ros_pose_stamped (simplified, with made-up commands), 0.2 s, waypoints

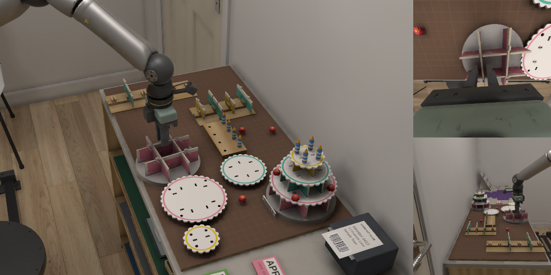R 593 -321 84, 1 1 -100, 8 -100 0, 20. Base. Camera 274 -1447 1004, 29 73 -62, 93 -36 1
pose: {position: {x: 0.5933, y: -0.3209, z: 0.0837}, orientation: {x: -0.999, y: -0.041, z: -0.003, w: 0.003}}
gripper: {position: 0.0197}
base: {forward: 0.0000, left: 0.0000, turn_left: 0.000}

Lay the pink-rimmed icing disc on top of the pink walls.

pose: {position: {x: 0.5856, y: -0.3361, z: 0.1137}, orientation: {x: -0.999, y: -0.002, z: -0.030, w: 0.037}}
